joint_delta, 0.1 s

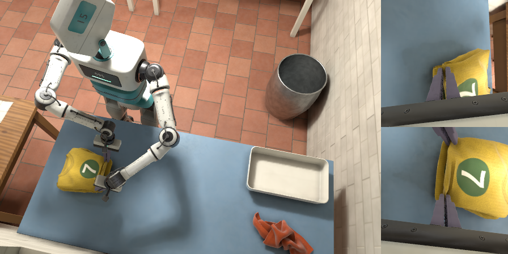R joints 95 -11 -116 88 75 -74 93, 436 77 62, 36 -11 -92, 15 -97 18, 3. L joints 75 37 -92 73 -73 48 36, 596 107 61, 20 -55 -81, 13 -81 58, 7. Torso joints 388. Base. Camera 718 653 1536, -38 -13 -91, -34 94 1

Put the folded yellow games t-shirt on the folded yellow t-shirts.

R494493500490500501497497 L498502499496499503495499 B500500500
